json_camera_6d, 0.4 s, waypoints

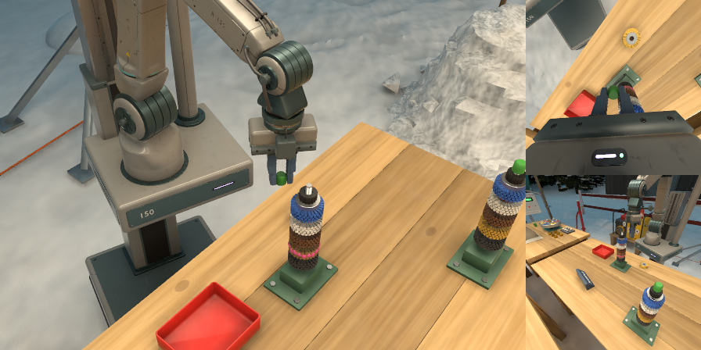R 33 3 979, 0 75 66, 99 -8 9, 20. Camera 869, 0 -75 -67
{"arm": {"position": [0.033, 0.003, 0.979], "rotation": [-0.126, -0.659, 0.741, 0.992, -0.084, 0.094], "gripper": 0.020}}

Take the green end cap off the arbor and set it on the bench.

{"arm": {"position": [0.013, 0.085, 1.110], "rotation": [0.274, -0.643, 0.715, 0.962, 0.185, -0.203], "gripper": 0.000}}
